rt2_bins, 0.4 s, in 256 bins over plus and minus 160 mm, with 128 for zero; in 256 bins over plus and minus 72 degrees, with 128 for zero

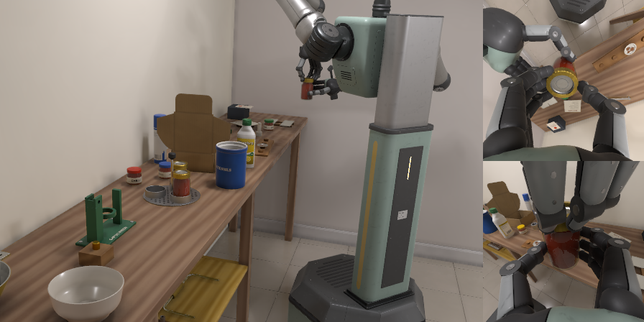R 453 -6 223, 30 93 -20, 95 -31 0, 47, tips 0 -33 145, 23 31 147, 0 31 147, -23 31 146. L 455 3 286, -1 -3 -100, -14 99 -3, 46, tips 0 30 144, 23 -24 146, 0 -33 147, -23 -24 145. Base. Camera -1391 1380 590, 83 -48 -29, -49 -87 4

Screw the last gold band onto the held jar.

0 128 128 128 128 128 128 190 128 128 128 128 128 128 128 128 128 128 128 128 129 128 127 127 127 50 191 128 128 128 128 128 128 128 128 128 128 128 128 128 128 128
